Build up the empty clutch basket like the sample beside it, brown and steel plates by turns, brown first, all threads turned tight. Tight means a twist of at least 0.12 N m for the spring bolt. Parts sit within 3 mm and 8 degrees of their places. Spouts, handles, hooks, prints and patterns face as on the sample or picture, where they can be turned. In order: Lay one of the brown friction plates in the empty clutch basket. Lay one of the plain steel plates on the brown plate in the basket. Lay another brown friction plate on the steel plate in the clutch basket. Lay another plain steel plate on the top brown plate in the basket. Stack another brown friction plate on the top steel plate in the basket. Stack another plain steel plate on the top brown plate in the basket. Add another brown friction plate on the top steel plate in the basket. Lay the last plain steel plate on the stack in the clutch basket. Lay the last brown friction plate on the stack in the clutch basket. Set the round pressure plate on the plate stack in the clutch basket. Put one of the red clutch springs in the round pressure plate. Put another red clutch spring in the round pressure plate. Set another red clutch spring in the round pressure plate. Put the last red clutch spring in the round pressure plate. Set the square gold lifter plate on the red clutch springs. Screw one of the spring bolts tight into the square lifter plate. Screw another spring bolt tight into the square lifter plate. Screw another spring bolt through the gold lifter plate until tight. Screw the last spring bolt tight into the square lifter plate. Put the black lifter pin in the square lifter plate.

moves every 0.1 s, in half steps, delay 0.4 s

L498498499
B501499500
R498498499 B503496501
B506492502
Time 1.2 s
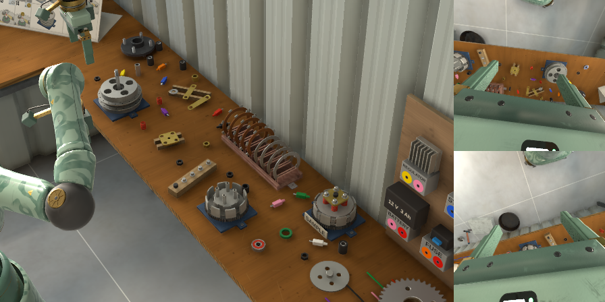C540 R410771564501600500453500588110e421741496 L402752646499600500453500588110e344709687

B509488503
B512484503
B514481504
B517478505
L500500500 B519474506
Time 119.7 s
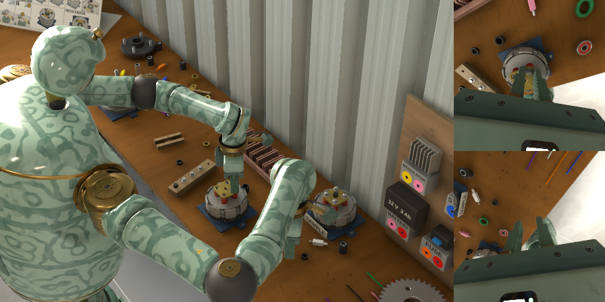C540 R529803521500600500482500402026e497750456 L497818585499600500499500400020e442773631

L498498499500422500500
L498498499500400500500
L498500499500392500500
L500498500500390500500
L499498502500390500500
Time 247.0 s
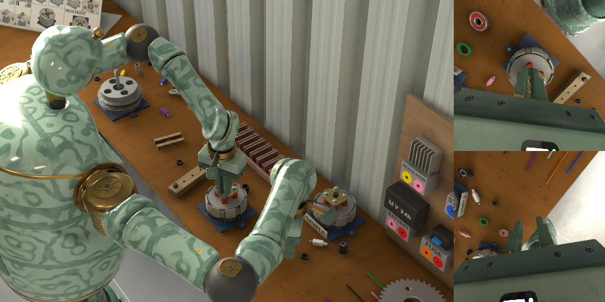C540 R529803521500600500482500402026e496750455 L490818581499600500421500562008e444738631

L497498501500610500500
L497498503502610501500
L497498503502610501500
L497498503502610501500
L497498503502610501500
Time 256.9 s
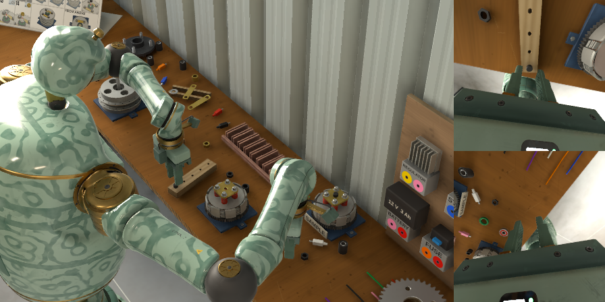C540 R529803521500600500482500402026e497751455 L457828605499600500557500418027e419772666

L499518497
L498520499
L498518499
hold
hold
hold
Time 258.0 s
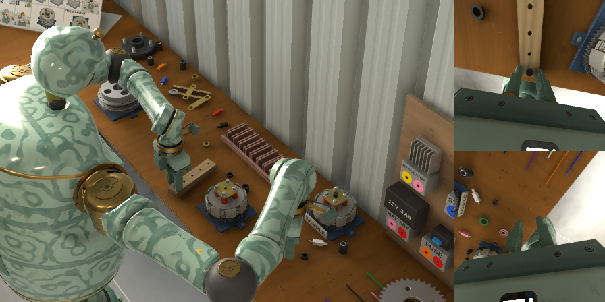C540 R529803521500600500482500402026e497751456 L457833604499600500557500418024e419775665

hold
L498486499
L498470499
L501444498
L507426494e518448499
L528424483
L553432470
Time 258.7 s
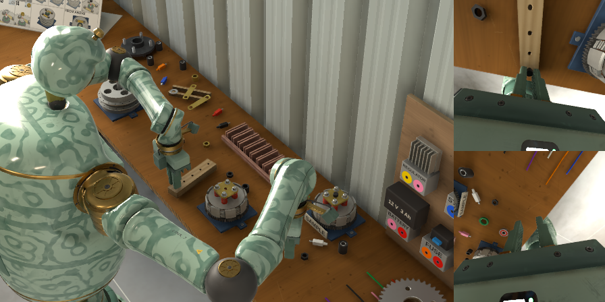C540 R529803521500600500482500402026e497751456 L457830604500600500557500417012e419773666

L570442461
L577452460498500499500
L580464457
L583476456
L579498459
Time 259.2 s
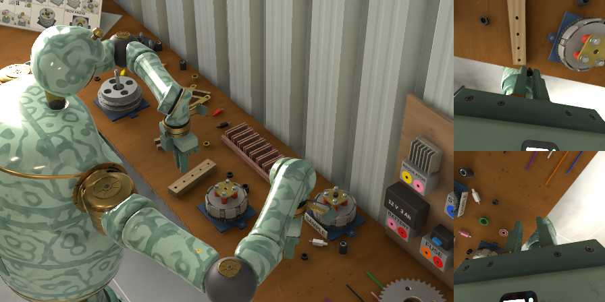C540 R529803521500600500482500402026e497750456 L469810597499600501557501418012e429759660

L569518463
L544528477
L519528490
L505518498
L500506500
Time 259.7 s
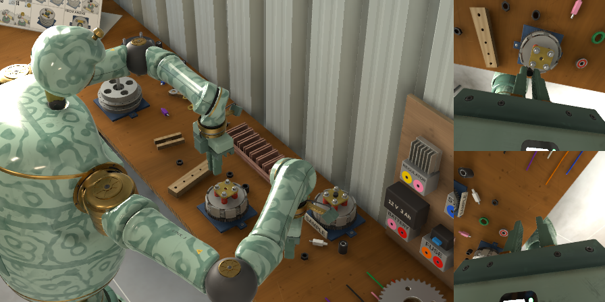C540 R529803521500600500482500402026e497750456 L488808588499600500556501417012e441757642

hold
hold
L497510501
L498518499499500502500
L500520500
L500516500
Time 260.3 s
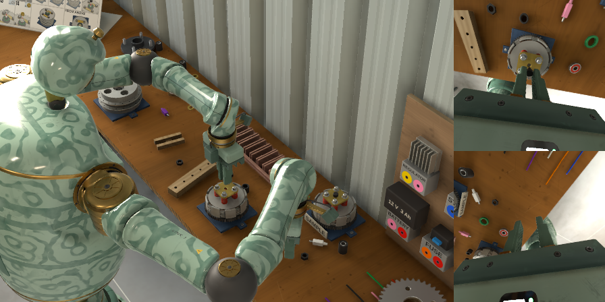C540 R529803521500600500482500402026e497750456 L491812586500600500557500418012e442760639

L498514499
L498512499
L498510499
L500506500
hold
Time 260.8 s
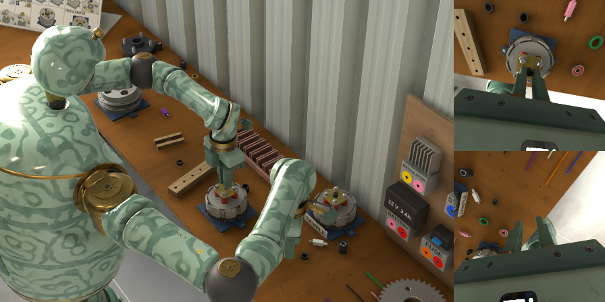C540 R529803521500600500482500402026e497750456 L491817586499600499556500417012e441763639

L498500499500500500510
L498500499500500500508
hold
hold
hold
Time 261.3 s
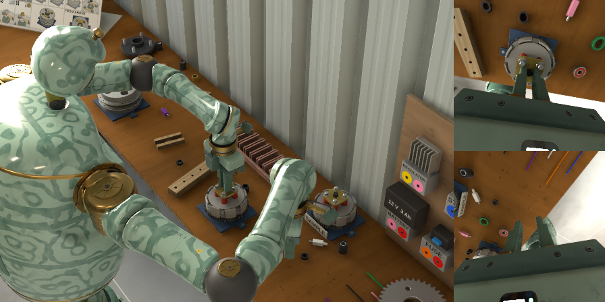C540 R529803521500600500482500402026e497750456 L491819586499600500557500418012e441764639

hold
L497488501
L498474499
L498450499
L498430499
L500416500
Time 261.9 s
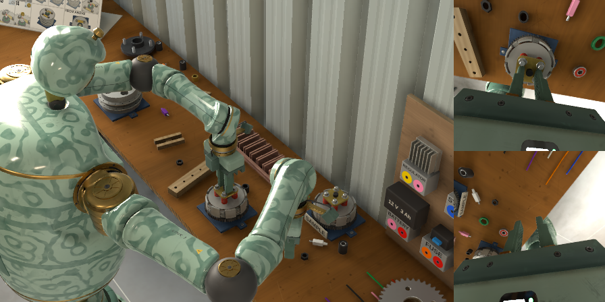C540 R529803521500600500482500402026e497751456 L491817586499600499557500418020e441764639

L500410500500500500540
L498414499
L498424499
L498444499
L500466500
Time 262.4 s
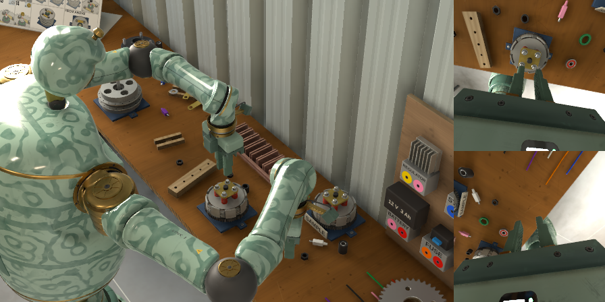C540 R529803521500600500482500402026e497750456 L491799586500600500557500418024e442750639

L500484500
hold
hold
hold
hold
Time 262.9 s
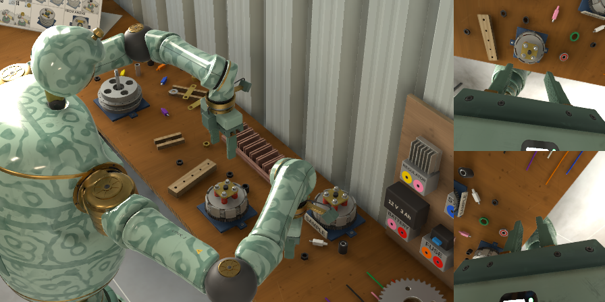C540 R529803521500600500482500402026e497750456 L491786586499600500557500418060e442741638

hold
hold
hold
hold
hold
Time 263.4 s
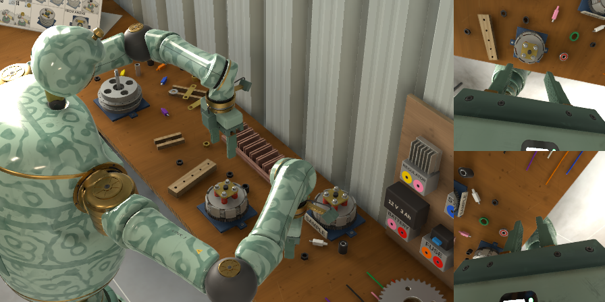C540 R529803521500600500482500402026e497750456 L491786586499600500557500418060e442741638

hold
hold
hold
hold
hold
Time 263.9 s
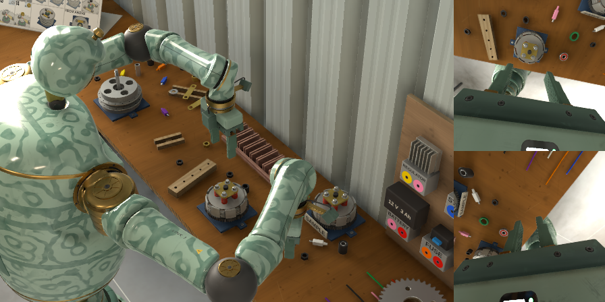C540 R529803521500600500482500402026e497750456 L491786586499600500557500418060e442741638

done
